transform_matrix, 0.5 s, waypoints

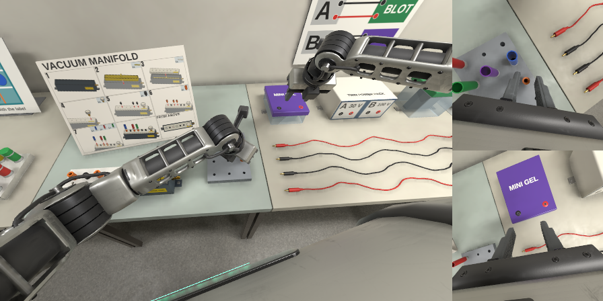R 498 -387 165, 43 -16 -89, -35 -94 0, 50. L 413 -179 65, 27 -42 -87, -84 -54 0, 29. Base. Head -18 54. Camera 110 -23 538, 56 -18 -81, -31 -95 0
right matrix: 0.834 -0.346 0.430 0.498 -0.308 -0.938 -0.158 -0.387 0.458 -0.001 -0.889 0.165; gripper: 0.050
left matrix: 0.464 -0.845 0.267 0.413 -0.735 -0.535 -0.417 -0.179 0.495 -0.003 -0.869 0.065; gripper: 0.029
base: 0.000 0.000 0.000
head: -0.314 0.943

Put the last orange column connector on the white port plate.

left matrix: 0.465 -0.844 0.267 0.413 -0.734 -0.536 -0.417 -0.178 0.496 -0.002 -0.869 0.037; gripper: 0.024
